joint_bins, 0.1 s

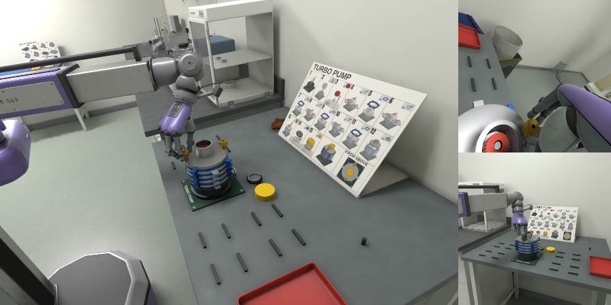R joints 28 91 186 -32 -112 120, 544 -376 154, 0 0 -100, -90 -43 0, 25, tips 14 28 122, 24 68 123, 5 67 122, -8 30 74, -17 31 64. Torso joints 689. Base. Camera 359 -954 516, 41 73 -54, 83 -55 -11

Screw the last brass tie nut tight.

127 128 119 122 139 110 78 128 128 128 128 127 128 128 128 128 128 128 129 128 128 129 128 128 128 128
